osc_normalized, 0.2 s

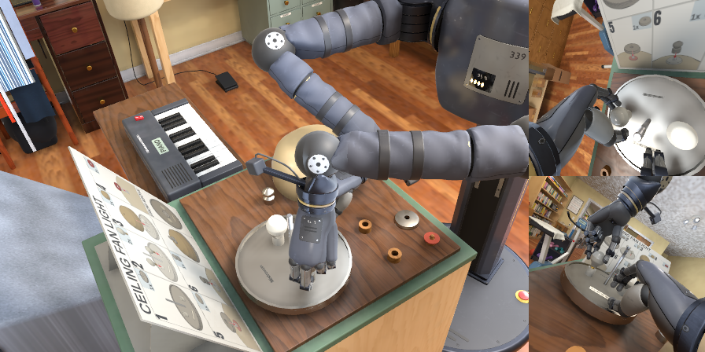R 543 -131 61, 68 -2 -73, 72 -15 67, 19, tips 15 30 123, 23 64 125, 6 64 125, -10 40 66, -21 39 60. L 631 -77 95, -30 -15 -94, -84 -42 33, 47, tips 15 -16 124, 24 -78 125, 6 -78 126, -10 -40 62, -21 -39 56. Camera 1018 266 778, -49 -55 -67, -68 73 -9

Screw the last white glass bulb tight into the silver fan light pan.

[0.000, 0.000, 0.000, 0.000, 0.000, 0.000, 0.15, 0.000, 0.000, 0.000, 0.000, 0.000, 0.000, 0.000, 0.000, 0.000, 0.000, 0.000, 0.000, 0.000, 0.000, 0.000, -0.005, 0.006, -0.001, -0.004, -0.005, 0.532, 0.23, -0.001, -0.033, 0.000, 0.000, 0.031, 0.000, 0.000, 0.032, -0.006, 0.000, 0.001, 0.020, -0.001, 0.000, 0.014]
